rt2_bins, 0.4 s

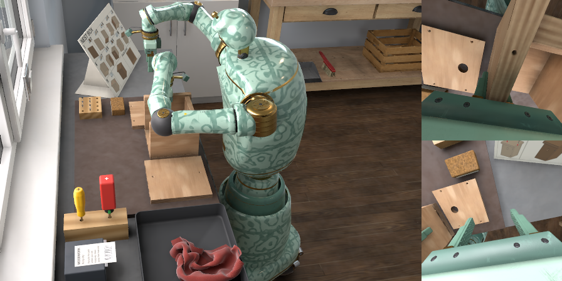R 422 -341 190, 2 2 -100, 0 -100 -2, 80. L 385 -88 120, 0 0 -100, -5 100 0, 18. Base. Camera 554 1564 1215, -17 -79 -59, -98 17 6

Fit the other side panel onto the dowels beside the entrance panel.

0 128 128 128 128 128 128 70 129 128 126 128 112 128 254 128 128 128
